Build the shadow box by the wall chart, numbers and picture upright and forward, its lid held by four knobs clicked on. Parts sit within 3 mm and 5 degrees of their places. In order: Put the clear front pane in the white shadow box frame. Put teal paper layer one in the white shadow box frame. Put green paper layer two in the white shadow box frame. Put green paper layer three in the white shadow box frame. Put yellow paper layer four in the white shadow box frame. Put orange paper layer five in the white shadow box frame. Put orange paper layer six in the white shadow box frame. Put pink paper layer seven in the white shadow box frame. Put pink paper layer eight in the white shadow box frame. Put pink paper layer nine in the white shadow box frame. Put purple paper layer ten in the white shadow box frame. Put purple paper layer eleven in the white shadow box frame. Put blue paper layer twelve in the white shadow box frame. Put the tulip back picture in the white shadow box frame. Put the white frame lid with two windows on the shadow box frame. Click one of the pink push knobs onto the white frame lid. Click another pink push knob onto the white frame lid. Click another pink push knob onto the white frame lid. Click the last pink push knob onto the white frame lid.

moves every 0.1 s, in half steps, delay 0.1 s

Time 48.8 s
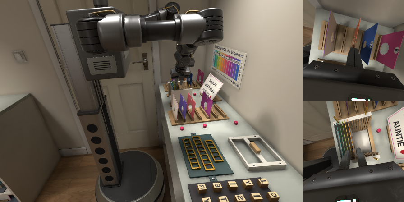C528 R534596479500588547600500501029e542510390 L556598536499592539600500502000e534491544

R508472431500498500500 L499418498e483438506
R512486407 L499402498e477424505
R514496399 L498394494
R514502394501498502500 L495392484
R513502397 L489402467e473422477
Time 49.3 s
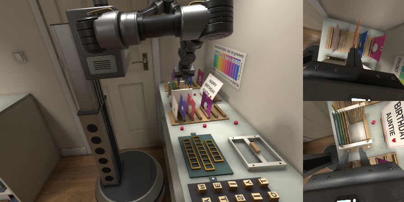C528 R537590462500588547600499502032e541505372 L556576536499592539600500502000e529475547

R515502396500498500500 L476430439498500501500e480430453
R515502396500498500500 L466462413496500500500e494456445
R515502396 L461486397496500500500e504480443
R514502406501498502500 L461496392494500502500e511492439
R509502428 L460502395494498502500e512498436
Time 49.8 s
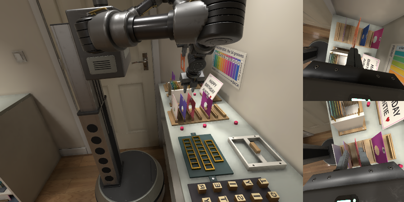C528 R540591435499588547600500504032e533504346 L550560518500593537600500502000e525461536

R506500454500498500500 L458502396493498500500e511500434
R502500477 L458502396493500500500e508502431
L460504400
L469522418496500500500
L478542438
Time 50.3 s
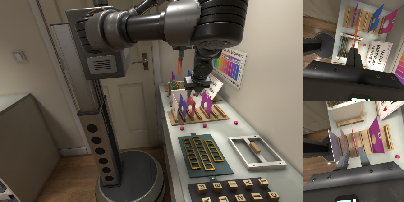C528 R542591423498588548600500505032e527504336 L539561491500595532600500502000e527461518

L488548470
L496542490
L501524502
L499510503
hold
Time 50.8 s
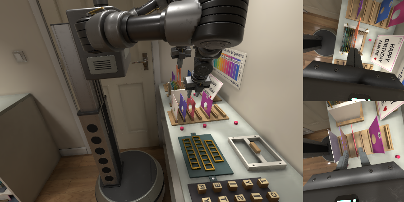C528 R542591423498588548600500505032e528504336 L536571483499595531600500502000e531468511

hold
hold
hold
hold
hold
R500508500 L502508499
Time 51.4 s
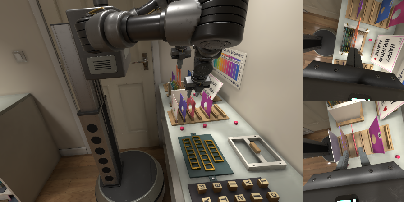C528 R542591423498588548600500505032e528504336 L536571483499595531600500502000e531469511

R500518500 L503518501
R500526500 L503520505
R503530501 L503514508
R501528502 L500514507
R500520500 L498520501
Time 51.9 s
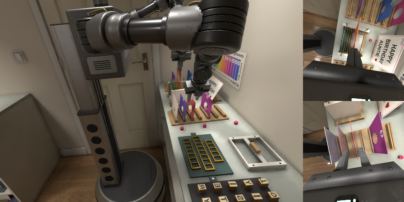C528 R542597423498588548600500505032e528507337 L537574484499595531600500502000e532471511

R497512499 L498528494504500500500
R500504500500500500468e502496503 L498536489509500499500e505526452
L499542487512500500500
L501548487512500500500
L500556493
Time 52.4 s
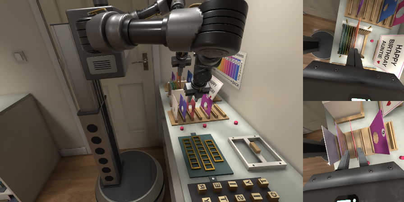C528 R542599423497588548600500505018e529508337 L536583482499593537600500502000e534477504

L499556498503500501500
L500550500
L501540502
L500526500
L500512500500500500515
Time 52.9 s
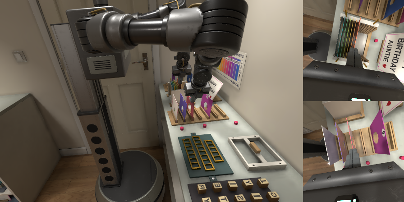C528 R542599423497588548600500505000e529508337 L537596482499592539600500502000e536489498

L500504500
hold
hold
hold
hold
R500482500 L501480502500500500517
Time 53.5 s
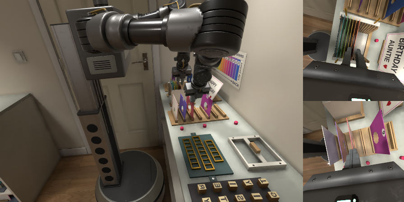C528 R542599423497588548600500505000e528508337 L537597482499592539600500502015e536491498

R500462500 L508462509
R500434500 L531464535497500499500
R498414501 L556478562496500500500e501472558
R499396503 L574490581496500500500
R500390507 L579498585496500500500
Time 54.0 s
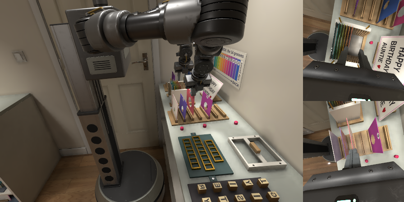C528 R542586423498588548600500505000e527500336 L543591488499593538600500502032e536484506

R498394520e493422511 L581502584494500499500e502512579
R497402540 L581502584494500499500e502518579
R496432573496500500500 L581502584494500499500e500520568
R495466600493502500500 L579504585494500499500e500524559
R494490615493502500500 L583504587494500499500e499524550
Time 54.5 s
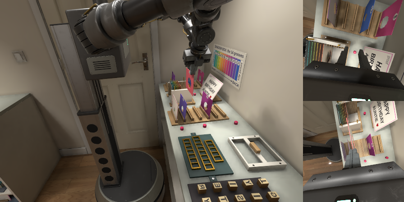C528 R541562431498588547600500505000e527482341 L564591509498594533600501502032e537487524

R494498615496502500500 L582504585494502499500e501534539
R493500613497502499500 L580502582494502499500e502538529
R490500612496502498500 L573500575
R489500611494502499500 L557500561497500499500
R491502610 L540500541e503528501
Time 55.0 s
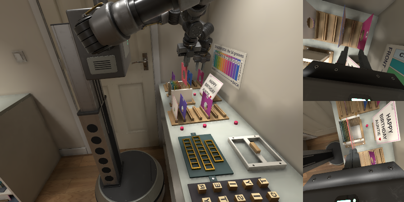C528 R540560461499591542600500503000e536478373 L585591531498596529600501502032e537495533

R494520591497502499500 L523500521499500498500e502524503
R497540566 Le500512504
R497546533 L501500497
R498542508
R501524497
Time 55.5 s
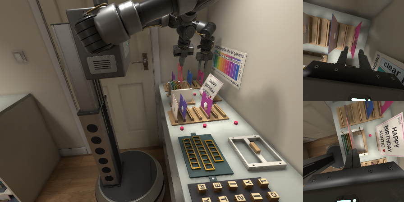C528 R539567482499592539600500502000e538482396 L590592537499596528600501502032e538499533

R501510497
hold
hold
hold
hold
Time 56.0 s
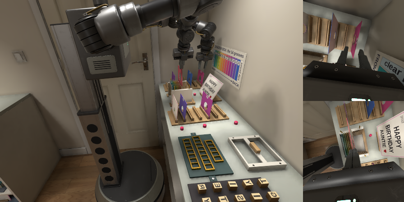C528 R539570482500592540600500502000e539485396 L590592537499596528600501502032e538499533

R500510500 L499508498
R498518501 L500516500
R497520507 L499526503
R499514510 L499530503
R500514507 L498528501
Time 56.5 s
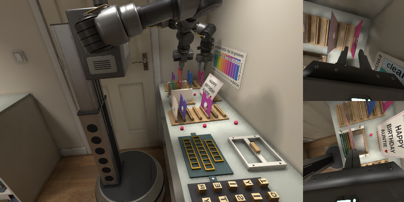C528 R538573482499592540600500502000e539487397 L590595537499596528600501502032e538502533

R501518502 L500522500
R500528493504500500500 L500510500
R499536487512500500500 L500502500500500500468
R500544486512500500500
R501550487510500501500
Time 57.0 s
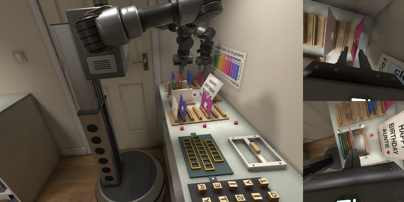C528 R538579482500591542600499502000e541493395 L590599537499596528600501502032e538505532

R500556493507500500500
R499556498
R498550501
R500540500
R500526500
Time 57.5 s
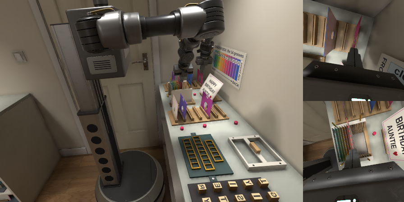C528 R538593480499588547600500502000e542505391 L590599537499596528600501502000e538505532

R500512500500500500515e500502504
hold
hold
hold
hold
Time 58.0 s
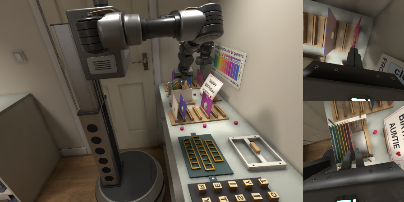C528 R539597480500588547600499502015e542507392 L590599537499596528600501502000e538505533

hold
R501482497500500500517 L500482500
R504466491 L500460500
R518466461 L500432500
R532476428500498500500 L497414499
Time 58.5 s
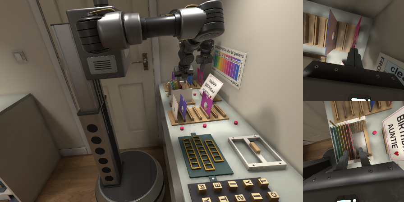C528 R539593480500588547600500502032e542505391 L590595537499596528600501502000e538502533

R543488407 L499398498
R546496400 L497390495
R548502399 L487392482e481418500
R548502399500498500500 L470402467e476410496
R546502400 L446436444498500501500e474418500
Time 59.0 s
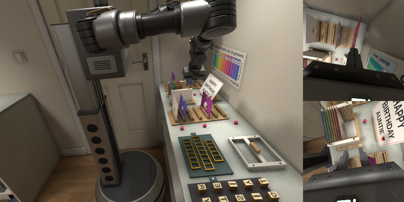C528 R549590457499588547600500503032e540501369 L589570536499596528600500502000e535484535

R546502400501498502500 L430468426496500500500e476440508
R547502402499498503500 L423490416494500502500e482456505
R546502407498498501500 L422498414e485464495
R535502428 L421502413496498500500e491476489
R523502450 L421502413494498502500e495486489
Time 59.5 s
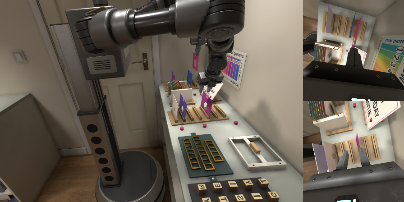C528 R561591431497588547600500505032e535500350 L572561517499597525600500502000e529468536

R510500475 L421500413494500502500e497486481
R503500493 L421500413494500502500e496476464
L421502413496500500500e496476455
L422506414496500500500e500488455
L434522426496500500500
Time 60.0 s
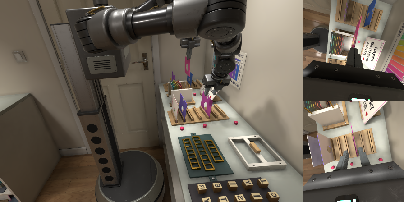C528 R564591425497588547600500505032e533500347 L551561495500598521600500502000e528463529

R500498500 L453540444
L474550469497500502500
L491546489
L500528500
hold
